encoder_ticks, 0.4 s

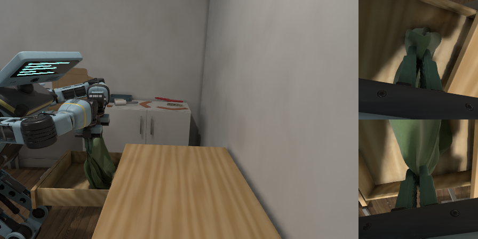R joints 132 30 -88 111 -81 91 -12, 458 -84 880, 0 4 -100, 100 7 0, 6. L joints 139 27 -96 110 101 -98 -3, 454 118 884, 0 21 -98, 100 8 2, 7. Torso joints 291. Base. Camera 801 -1266 1370, 5 96 -26, 100 -4 6
3549,2384,1048,3309,1122,3084,1909,6,3633,2351,952,3301,3197,934,2013,7,291,0,0,2048

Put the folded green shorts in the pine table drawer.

3515,2390,1027,3343,1082,3059,1931,4,3599,2353,934,3332,3162,958,2041,5,290,0,0,2048
